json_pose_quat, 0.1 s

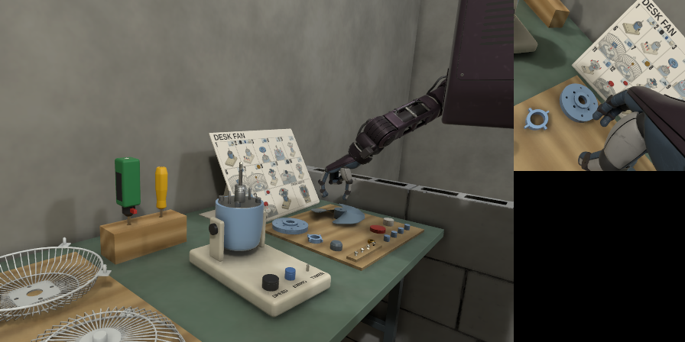R 415 -199 125, 0 1 -100, 99 15 0, 43, tips 12 12 104, 20 67 106, 5 67 106, -9 34 55, -18 33 50. Base. Camera -21 635 363, 64 -74 -20, -75 -66 4
{"arm": {"position": [0.415, -0.199, 0.125], "rotation": [0.004, -0.653, -0.757, -0.003], "gripper": 0.043, "thumb": [0.012, 0.012, 0.104], "index": [0.020, 0.067, 0.106], "middle": [0.005, 0.067, 0.106], "ring": [-0.009, 0.034, 0.055], "little": [-0.018, 0.033, 0.050]}, "base": [0.000, 0.000, 0.000]}

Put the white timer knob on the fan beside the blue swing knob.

{"arm": {"position": [0.396, -0.255, 0.111], "rotation": [0.003, -0.711, -0.703, 0.003]}}
